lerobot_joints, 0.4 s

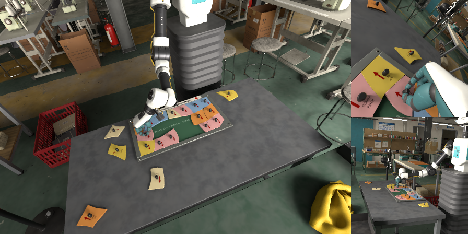R joints 24 18 56 -23 -77 88, 464 -508 32, -1 -3 -100, -1 -100 3, 2, tips 15 33 124, 16 57 125, 7 44 66, -10 42 58, -22 41 53. Torso joints 445. Base. Camera 1087 -470 737, -68 15 -72, 34 93 -13
{"j1.pos": 23.9, "j2.pos": 18.1, "j3.pos": 55.6, "j4.pos": -23.0, "j5.pos": -77.2, "j6.pos": 88.0, "grip.pos": 2, "thumb_x.pos": 14.9, "thumb_y.pos": 33.1, "thumb_z.pos": 123.8, "index_x.pos": 16.0, "index_y.pos": 56.7, "index_z.pos": 125.4, "middle_x.pos": 6.5, "middle_y.pos": 44.1, "middle_z.pos": 65.7, "ring_x.pos": -10.4, "ring_y.pos": 42.1, "ring_z.pos": 58.0, "little_x.pos": -21.8, "little_y.pos": 40.8, "little_z.pos": 53.0, "t1.pos": 445.4, "forward.pos": 0.0, "left.pos": 0.0, "turn_left.pos": 0.0}

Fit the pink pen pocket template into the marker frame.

{"j1.pos": 24.5, "j2.pos": 18.5, "j3.pos": 54.3, "j4.pos": -22.7, "j5.pos": -76.7, "j6.pos": 88.3, "grip.pos": 2, "thumb_x.pos": 14.7, "thumb_y.pos": 32.2, "thumb_z.pos": 123.8, "index_x.pos": 16.0, "index_y.pos": 58.0, "index_z.pos": 125.3, "middle_x.pos": 6.5, "middle_y.pos": 44.1, "middle_z.pos": 65.5, "ring_x.pos": -10.1, "ring_y.pos": 41.5, "ring_z.pos": 58.2, "little_x.pos": -21.4, "little_y.pos": 40.8, "little_z.pos": 52.9, "t1.pos": 445.4, "forward.pos": -0.1, "left.pos": 0.1, "turn_left.pos": 0.0}
